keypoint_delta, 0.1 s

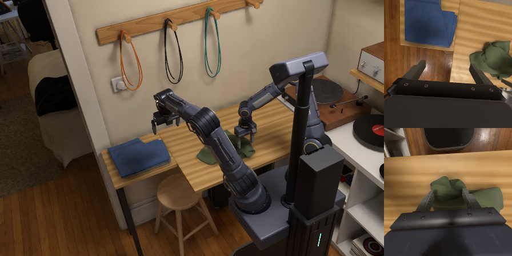R 174 1293 1479, 0 100 0, -89 0 -45, 70. L -221 1090 1399, -13 95 27, 90 0 44, 110. Base. Camera 2173, -5 62 78, 100 9 0

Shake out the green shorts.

R513506521504499502496499498 L500500500 B500500500
